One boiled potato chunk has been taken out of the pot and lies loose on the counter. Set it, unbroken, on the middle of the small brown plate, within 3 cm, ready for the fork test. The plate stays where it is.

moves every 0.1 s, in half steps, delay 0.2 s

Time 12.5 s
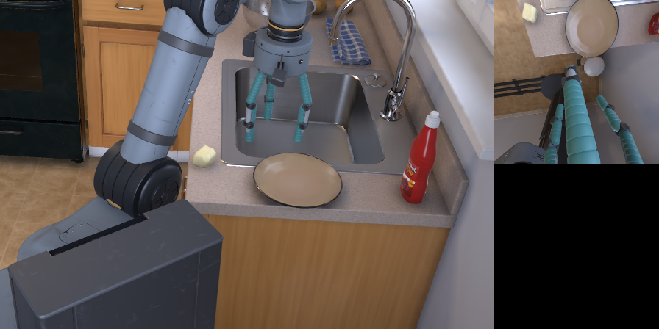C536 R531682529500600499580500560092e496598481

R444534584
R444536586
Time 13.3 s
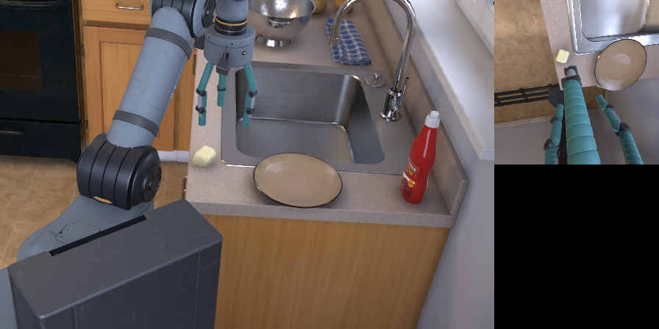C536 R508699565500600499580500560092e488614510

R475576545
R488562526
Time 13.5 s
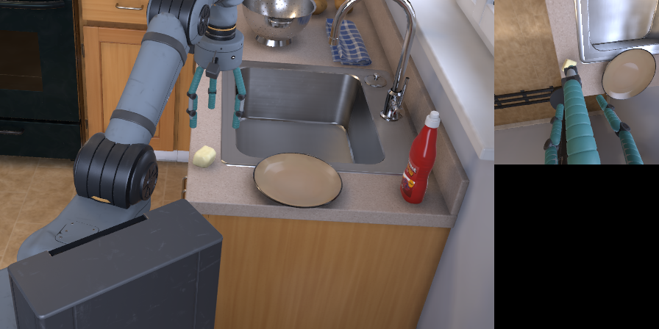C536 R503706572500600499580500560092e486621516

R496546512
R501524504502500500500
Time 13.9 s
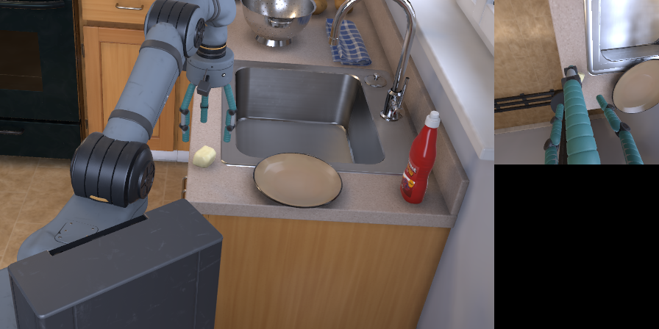C536 R501718577500600499580500561092e484630522

hold
R500512502500500500483
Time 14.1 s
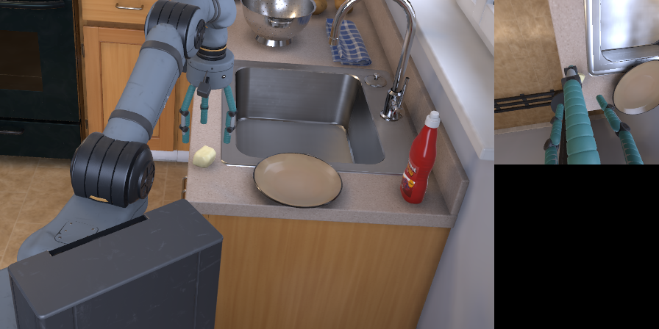C536 R501719577500600500580500561092e484631523

R499528504
R499546506
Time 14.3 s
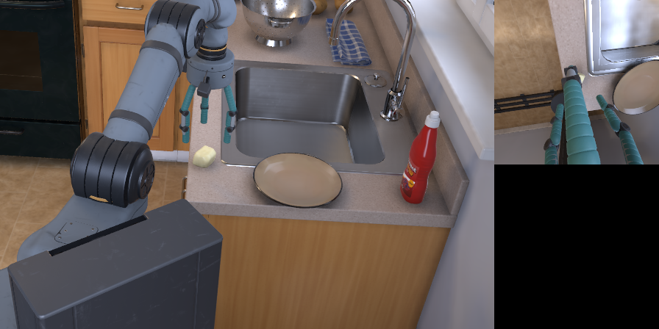C536 R501719578500600500580500560092e484631523

R499554504
R500552502
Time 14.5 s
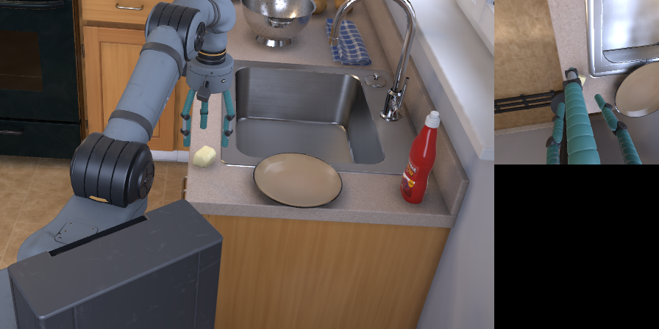C536 R500723578500600500580500560080e484632524

R500544502
R500532500
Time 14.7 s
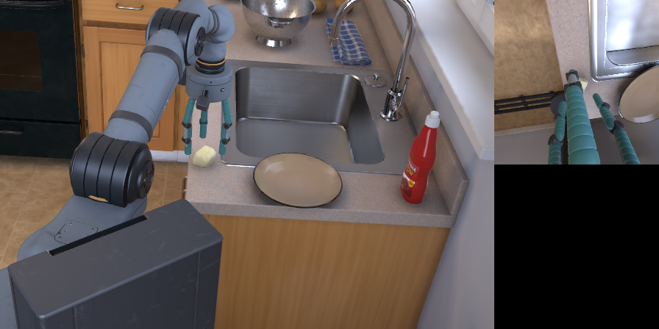C536 R500729578500600499580500561075e484635525

R500522500
R500510500
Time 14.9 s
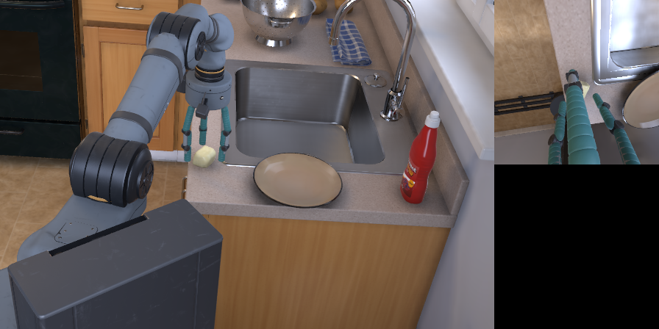C536 R500733578500600499580500561075e484638526

hold
hold
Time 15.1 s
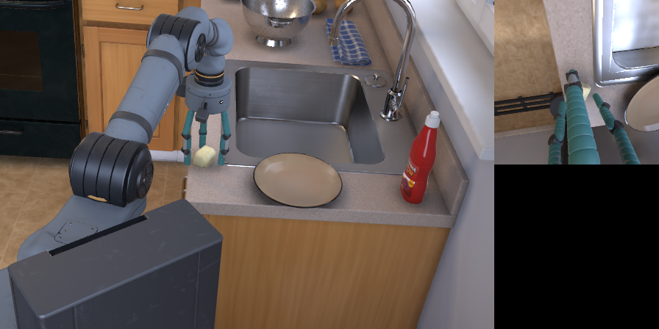C536 R500735578500600500580500561075e484639526

R500500500500500500468
hold
hold
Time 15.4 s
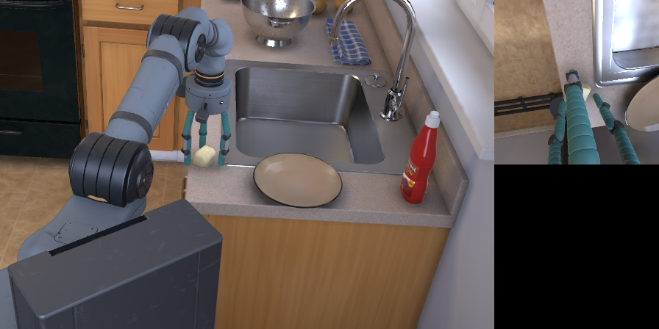C536 R500735578500600500580500561075e484639526

hold
hold
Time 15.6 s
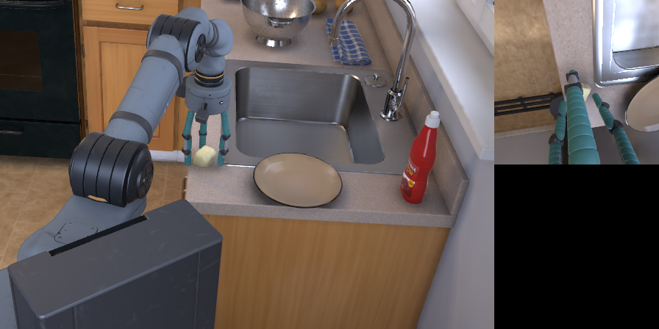C536 R500735578500600500580500561070e484639526

hold
hold
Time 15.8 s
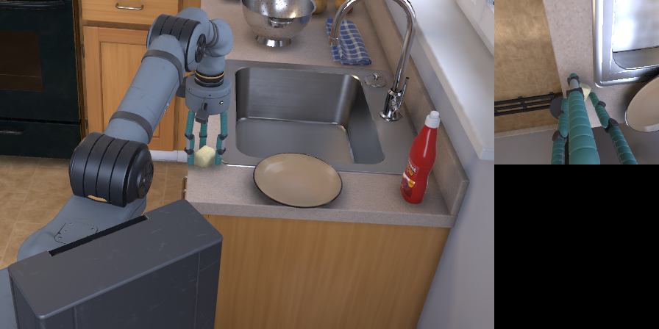C536 R500735578500600500580500561053e484639526

hold
hold
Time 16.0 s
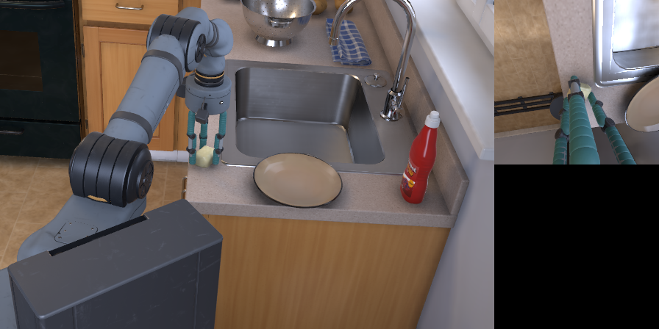C536 R500735578500600500580500561046e484639526

hold
R500484500
R504468499
R515448494
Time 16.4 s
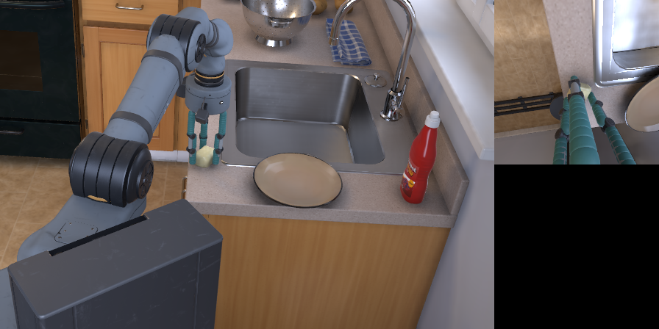C536 R500735578500600500580500561046e484639526

R530436488
R560444481
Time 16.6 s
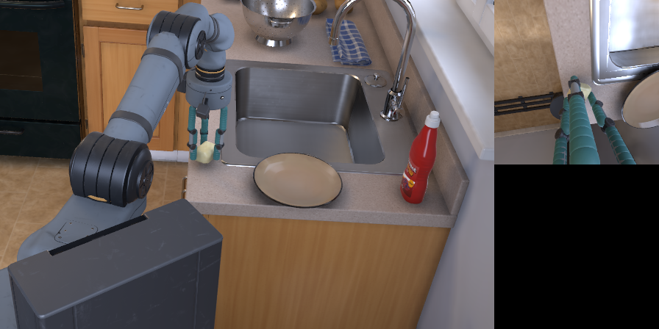C536 R501731578500600500580500561046e484637526

R583462472
R598482469
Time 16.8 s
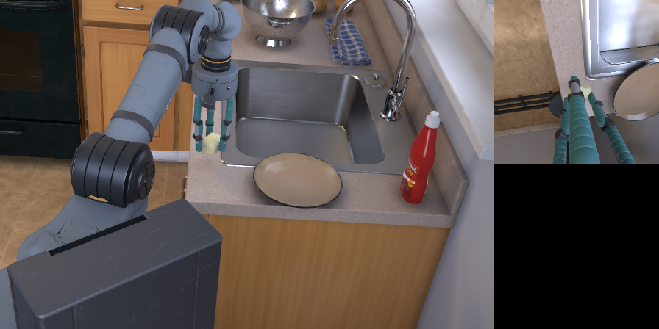C536 R505723577500600500580500561046e486634524

R602496469
R600502467
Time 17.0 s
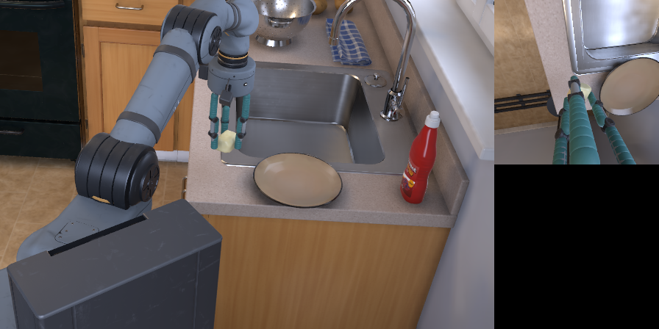C536 R515720574500600500580500561046e491632521

R600502467
R600506469
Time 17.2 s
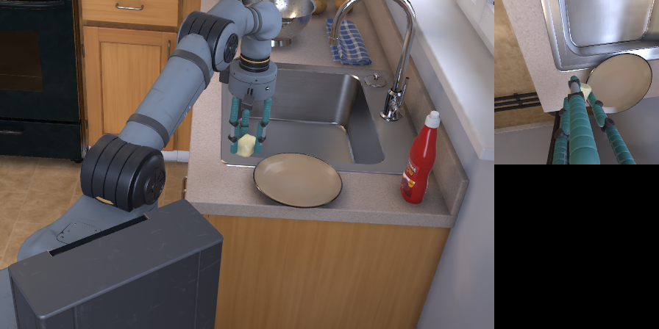C536 R526720570500600500580500561046e498634519

R598514471
R581534476
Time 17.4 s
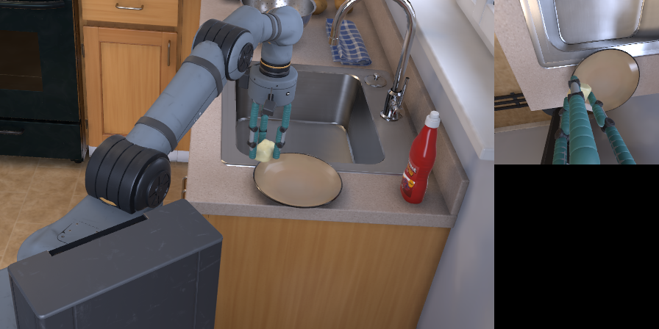C536 R537720566500600500580500561046e505636517

R557550483
R531550493
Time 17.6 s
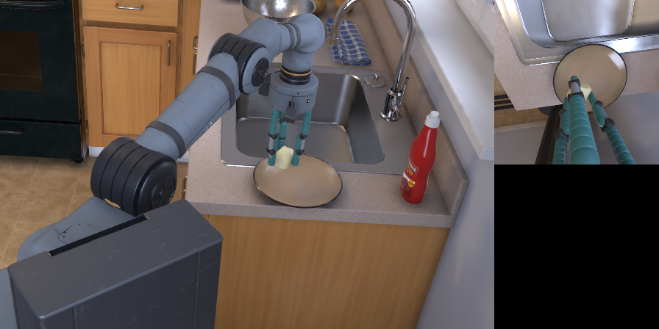C536 R547722562500600499580500560046e512641515

R514540498502500498500
R504526501
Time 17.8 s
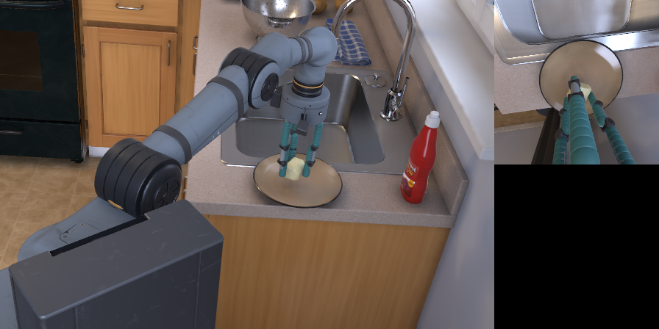C536 R552728560500600499580501560046e517647514

R502516500
R502508500
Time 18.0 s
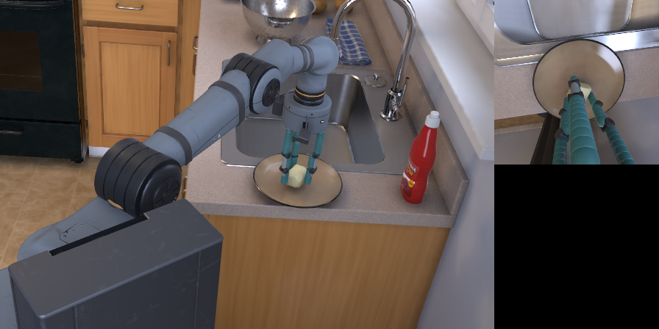C536 R553732560500600500580500561046e518649514

hold
R500500500
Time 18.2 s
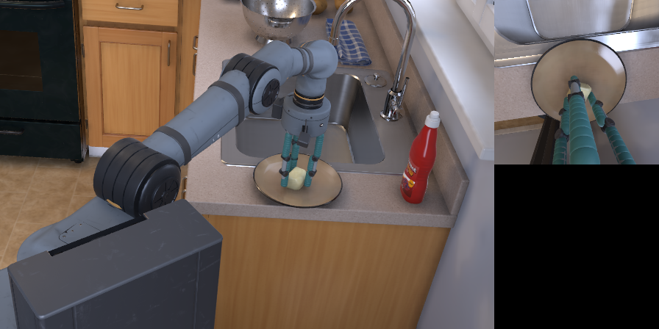C536 R553734560500600500580500561046e518650514

hold
hold
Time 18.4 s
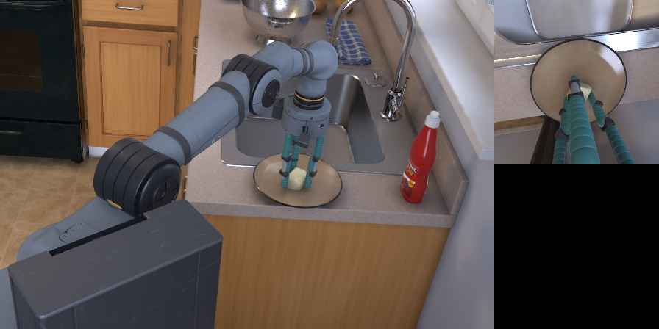C536 R553734560500600500580500560046e518650514

R500500500500500500519
hold
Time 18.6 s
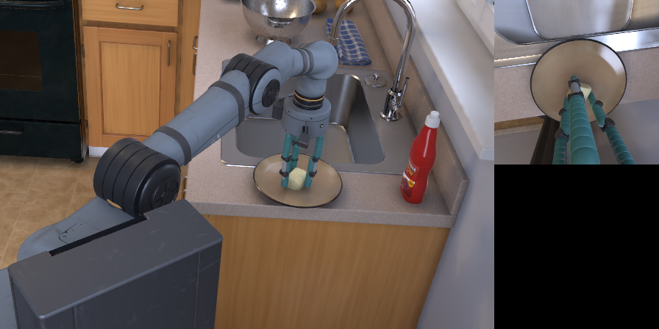C536 R553734560500600500580500560046e518650514

hold
hold
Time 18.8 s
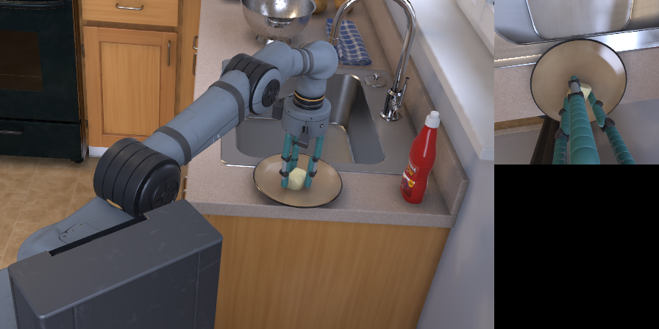C536 R553734560500600500580500560048e518650514

hold
hold
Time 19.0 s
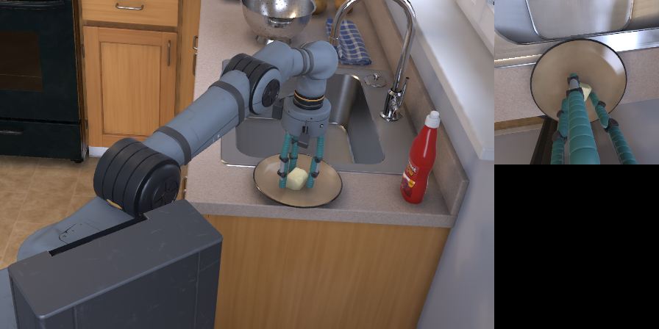C536 R553734560500600500580500560062e518650514

R500498500
R500486500
R500468500500500500535
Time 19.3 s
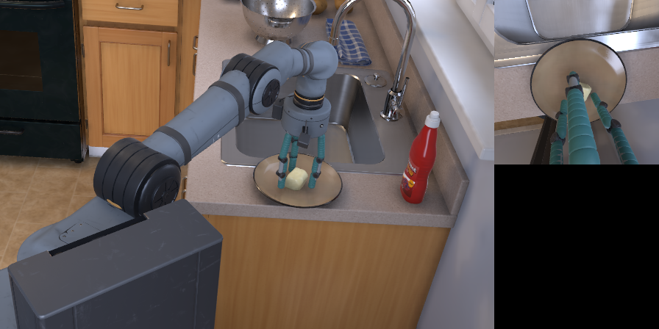C536 R553734560500600500580500560065e518650514

R498446498
R495428493
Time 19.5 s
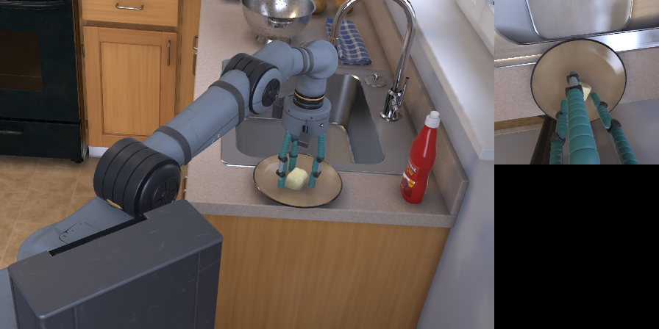C536 R553733560500600500580500560065e518649514

R484424475
R472426457
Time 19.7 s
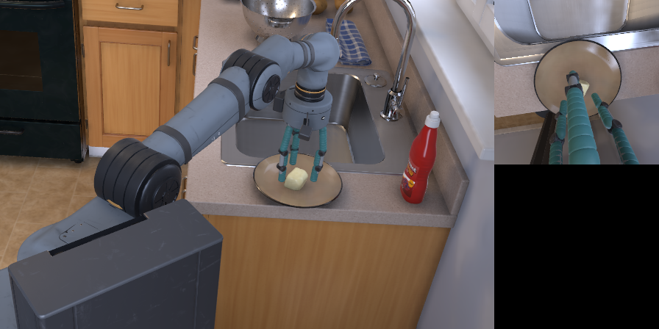C536 R553727560500600501580499560072e518646513

R462430444
R459436437
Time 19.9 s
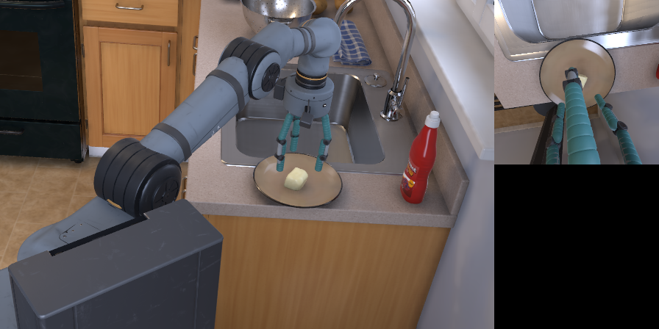C536 R552719558500600501580499560089e516638511

R461446439
R464452446
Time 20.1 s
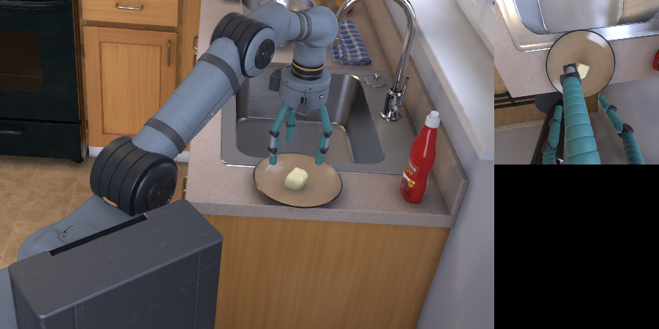C536 R548711553501600501580499561100e512625506

R472462459e468462473
R480474471
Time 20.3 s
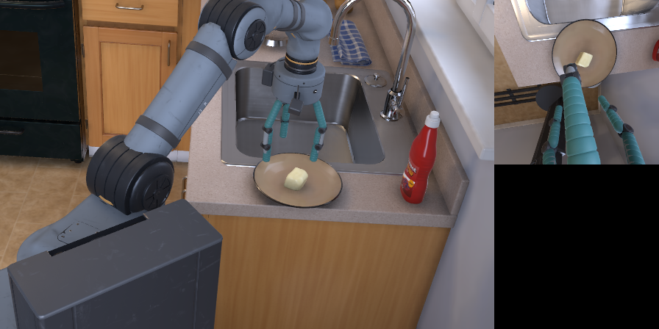C536 R544705546501600502580498560100e507616501

R490490486
R499498496
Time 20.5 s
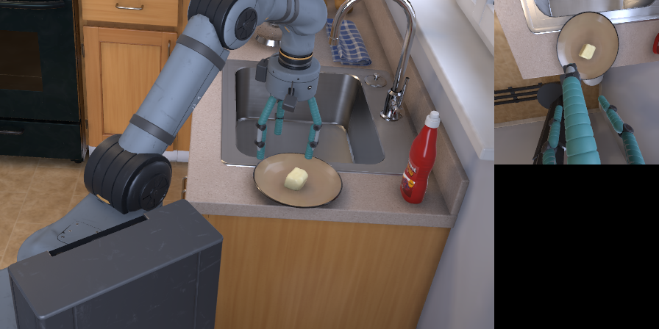C536 R541700542501600502580498560100e503610497

hold
hold
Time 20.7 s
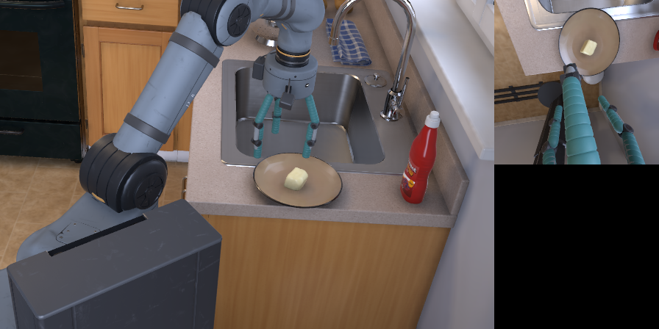C536 R539699540501600501580499560100e502609496

hold
hold
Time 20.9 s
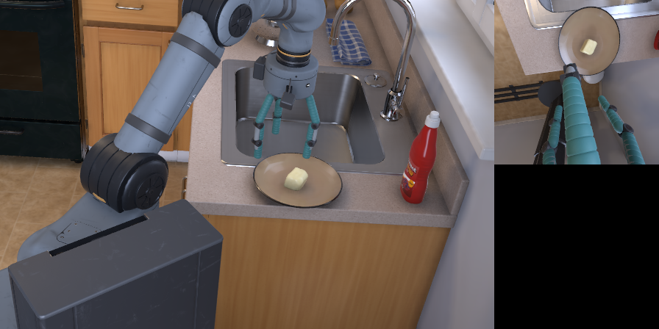C536 R540699540500600501580499560100e502609496

hold
hold
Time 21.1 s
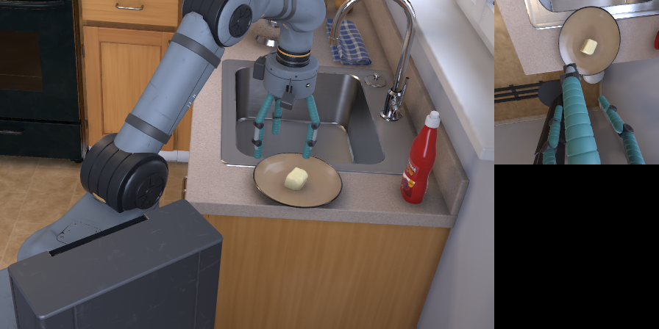C536 R539699540500600500580500560100e502609496

hold
hold
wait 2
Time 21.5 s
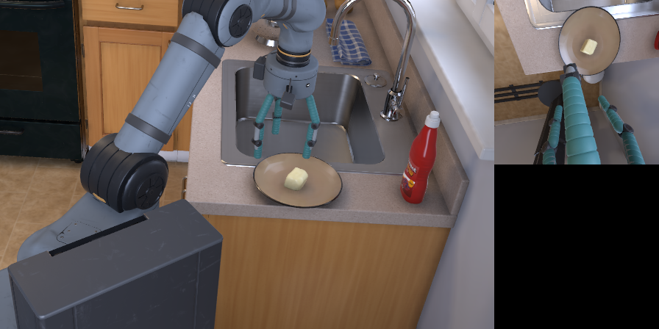C536 R539699540500600500580500560100e502609496

hold
hold
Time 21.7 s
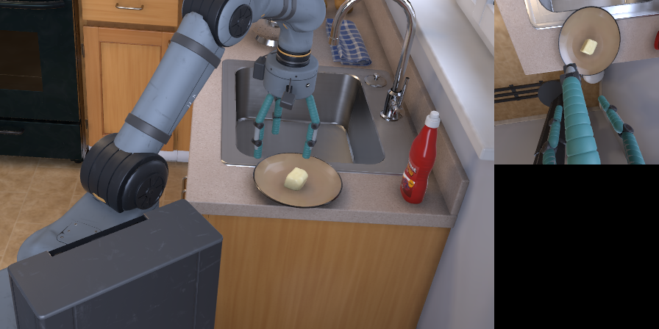C536 R539699540500600500580500560100e502609496

hold
hold
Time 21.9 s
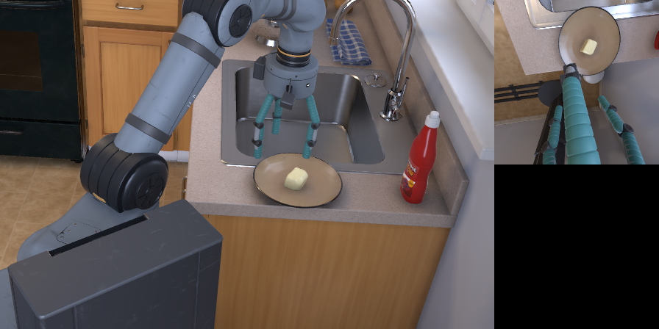C536 R539699540500600500580500560100e502609496

hold
hold
